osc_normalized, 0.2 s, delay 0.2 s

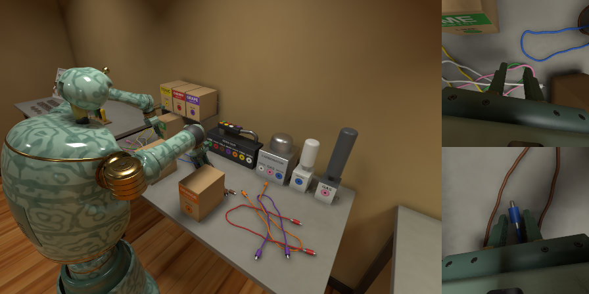R 613 -114 19, 7 -47 -88, -99 -15 0, 29. L 571 224 127, 24 -8 -97, -34 -94 0, 30. Base. Camera -139 -745 732, 70 50 -51, 60 -80 4

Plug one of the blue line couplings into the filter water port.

[-0.003, -0.003, 0.000, -0.001, 0.002, 0.013, 1.00, 0.000, 0.000, 0.000, 0.000, 0.000, 0.000, 0.46, 0.000, 0.000, 0.000]
